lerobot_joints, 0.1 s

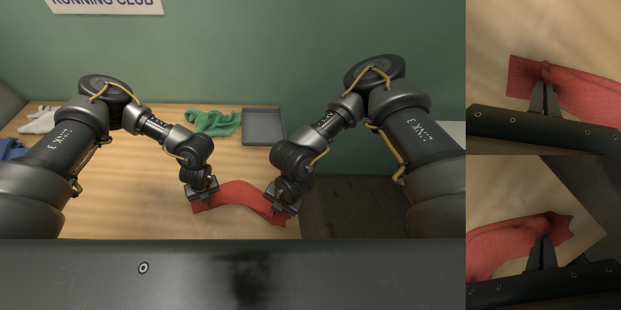R joints 87 11 -126 137 -64 -28 66, 290 -155 907, -1 0 -100, -59 -81 0, 3. L joints 81 10 -119 120 -67 -23 39, 339 104 873, 0 -1 -100, 36 -93 0, 4. Torso joints 835. Base. Head 0 57. Camera 120 0 1519, 54 0 -84, 0 -100 0
{"right_j1.pos": 87.4, "right_j2.pos": 11.1, "right_j3.pos": -126.4, "right_j4.pos": 137.0, "right_j5.pos": -64.4, "right_j6.pos": -27.8, "right_j7.pos": 66.5, "right_grip.pos": 3, "left_j1.pos": 81.0, "left_j2.pos": 9.7, "left_j3.pos": -119.2, "left_j4.pos": 120.3, "left_j5.pos": -66.9, "left_j6.pos": -22.9, "left_j7.pos": 39.2, "left_grip.pos": 3, "t1.pos": 835.3, "forward.pos": 0.0, "left.pos": 0.0, "turn_left.pos": 0.0, "pan.pos": -0.1, "tilt.pos": 57.3}

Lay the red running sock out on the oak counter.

{"right_j1.pos": 85.8, "right_j2.pos": 10.8, "right_j3.pos": -126.4, "right_j4.pos": 134.0, "right_j5.pos": -64.0, "right_j6.pos": -28.0, "right_j7.pos": 64.1, "right_grip.pos": 1, "left_j1.pos": 81.0, "left_j2.pos": 9.7, "left_j3.pos": -119.1, "left_j4.pos": 120.3, "left_j5.pos": -66.9, "left_j6.pos": -22.9, "left_j7.pos": 39.3, "left_grip.pos": 1, "t1.pos": 835.4, "forward.pos": 0.0, "left.pos": 0.0, "turn_left.pos": 0.0, "pan.pos": -0.1, "tilt.pos": 57.3}
